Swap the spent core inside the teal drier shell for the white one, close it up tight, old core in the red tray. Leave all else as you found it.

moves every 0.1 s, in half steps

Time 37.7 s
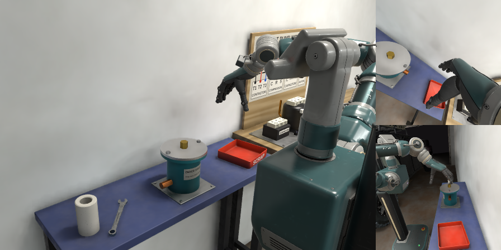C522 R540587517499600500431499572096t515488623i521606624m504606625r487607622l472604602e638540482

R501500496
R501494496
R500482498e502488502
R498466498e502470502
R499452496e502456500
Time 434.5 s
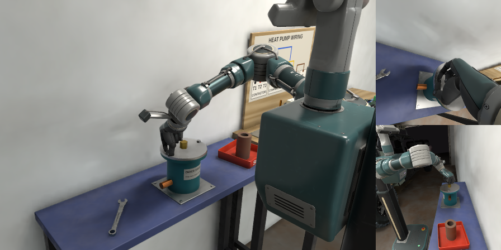C522 R486619483500600501463499593004t517534606i518560608m507545563r490542556l478542551e561550508

R502494500500392502500t500496500i500502500
R500494500499386504500t500496501i499505500m500499504r500500503l500499503e607506530
R500498500499386504500m500498507r500499504
R498498498501400504500t500499500m500499508r501497504l501498506e569494511
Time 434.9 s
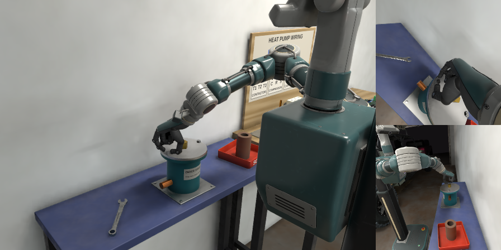C522 R486618484499600501409499542010t517529607i518564608m507543567r490542559l478541553e580550514

R498498498499416504500m500500506r500499505
R496496498499426504500m500501504r500500504l500500503
R498500500499430504500r500501503l500500502
R498500502499430504500m500500502r500500502l500500502
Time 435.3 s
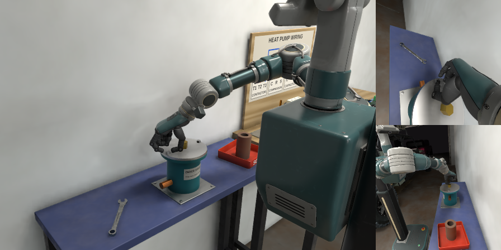C522 R486618483497600500401497488011t517529606i517565608m507544573r490540564l478540558e587550514

R498500500500432502500r500500502e505566511
R498500498500428500500e493596511
R501502496500418500500
R499500496498406502500e452586496
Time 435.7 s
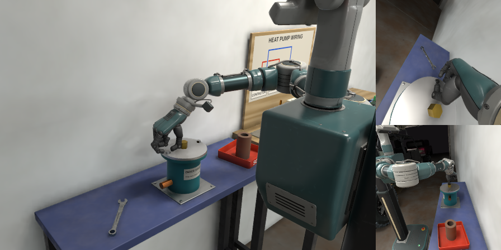C522 R486618484498600498419497442011t517529606i517565608m507543574r490540566l478540559e585564516

R499500494498396502500
R499502494498388502500
R499498494498382502500e389512470
R501500492498380502500e384496461
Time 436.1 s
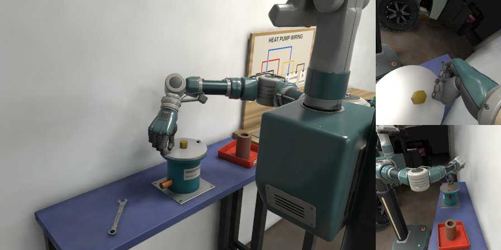C522 R486618483499600494480494402011t517529606i517565608m507543574r490540566l478540559e568574512

R501500494500412500500e412488467
R501502496502456500500
R502504500
hold
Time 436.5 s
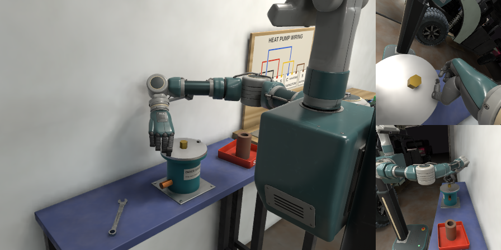C522 R486618483501600494520494402011t517529606i517565608m507543574r490540566l478540559e558573508

hold
hold
hold
hold
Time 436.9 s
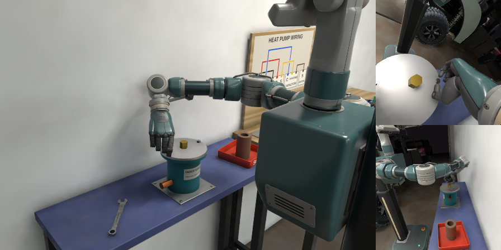C522 R486618483501600494520494402011t517529606i517565608m507543574r490540566l478540559e558573508

hold
R502500498
R502502498
R502506498
R501508496
R500498498
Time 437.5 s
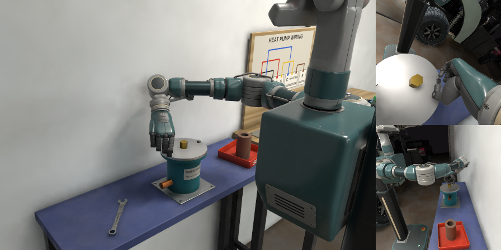C522 R486619483501600495520494402010t517530605i518565608m507543574r490540566l478540559e558573508

hold
Rt501499502
R501500496t501500501
hold
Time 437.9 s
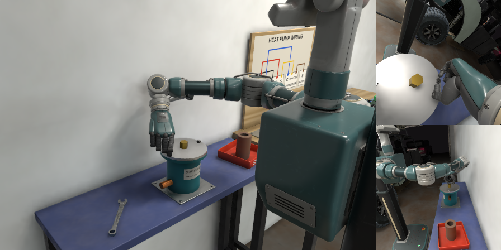C522 R486618483501600494520494402010t517529606i517566608m507543574r490540566l478540559e558573508

hold
Rt500502500i500497500
Rt500505500i501495500
Ri501495500
Ri501495500
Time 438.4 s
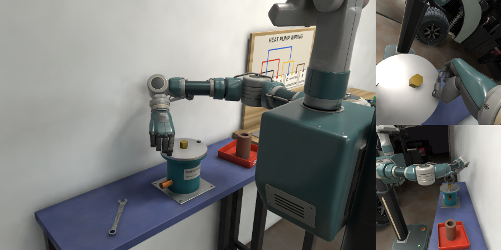C522 R486619483501600495520494402003t517534606i518560608m507543574r490540566l478540559e558573508

Ri500495500
Ri500499500
Rt501505496i501492495m500500499r500500499l501500499
Rt502514491i503485489m500500497r500500497l501500498
R501500496500502500500t503521486i505479484l501500497
R500500498500514500500m500500497r500500497
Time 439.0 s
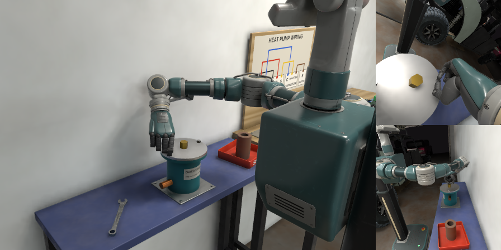C522 R486619483501600494520494402002t518535605i519558608m507543572r490540563l479540557e558573508

R502500498500530500500t503523486i504477484m500500497r500500497l500500498
R502500498500540500500m500500497r500500497l500500498
R500500498500542500500m500500497r500500497l500500498
R500502498500542500500t503523484m500500497r500501497l500501498
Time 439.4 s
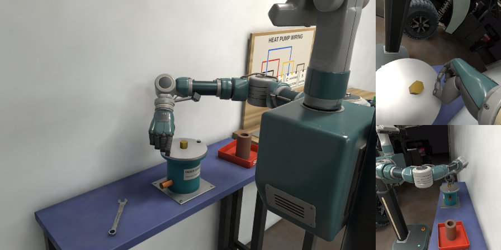C522 R486618483500600494496494400001t517535606i519558609m507543568r490540560l479540554e564574511

R500502498500542500500e539498513
R500502498500540500500i505477482m500500497r500501498l500501498
R500502498500540500500
R500502498500542500500
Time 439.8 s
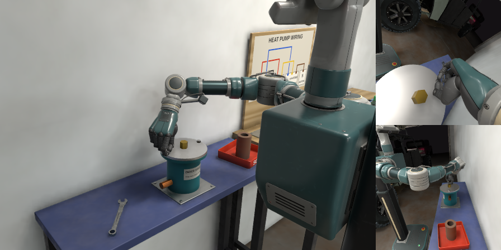C522 R486618483498600494469494405001t517535606i519558609m507543565r490541557l478541552e573573514

R500502498500542500500m500501498r499501499l500501499
R500500498500542500500e537490509
R500500498500540500500
R500500498500540500500m500501500r500501499
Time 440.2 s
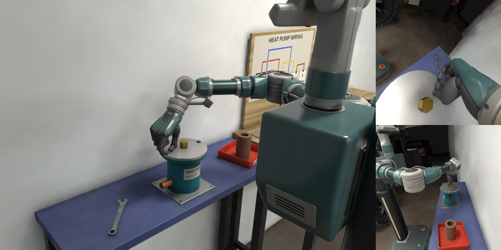C522 R486618483497600495443494418002t517535606i519558609m507544563r490542557l478542551e580572515

R500500498500542500500
R500500498500542500500
R500500498500542500500
R500500498500540500500e522478503
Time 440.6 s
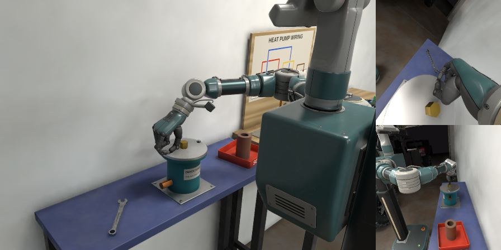C522 R486619483495600496422494438002t517535606i519558609m507545563r490543556l478542551e586569516

R500500498500540500500
R500500498500540500500
R501500496500542500500
R501500496500542500500
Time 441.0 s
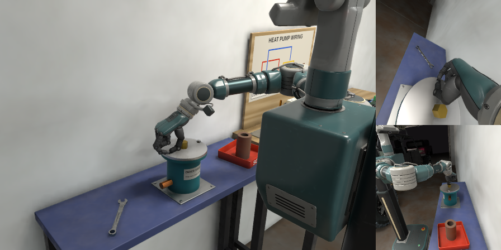C522 R486619483494600497408494462002t517535606i519558609m507545563r490543556l478542551e589565516

R501498496500542498500
R501498496500542498500e498478498
R501498496500540500500
R501498496500532500500
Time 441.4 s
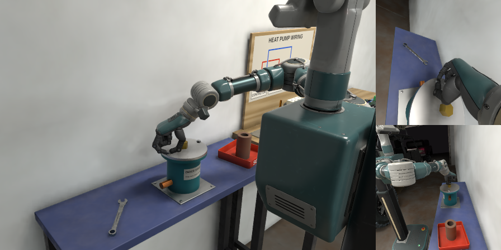C522 R486619484494600499401494489002t516535607i519558609m507545563r490543556l478542551e590561516

R499498496500522500500
R498500498500516500500
R500500498500514500500
R500500498500516500500
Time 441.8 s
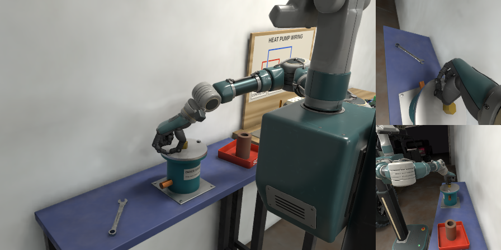C522 R486619484494600500400494502002t515535607i519558609m507545563r490543556l478542551e589561516

R500500498500516498500
R500500498500514500500
R498500498500514500500t507523484
R500500498500514500500
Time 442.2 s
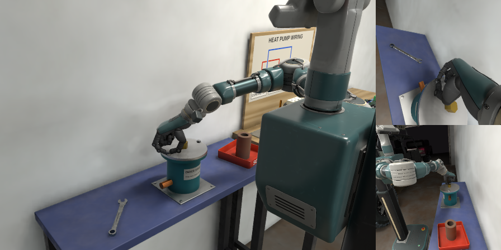C522 R486619484494600500401494512002t514535607i519558609m507545563r490543556l478542551e588561516

R500500498500514498500
R500500498500514498500
R500500498500500500500
hold
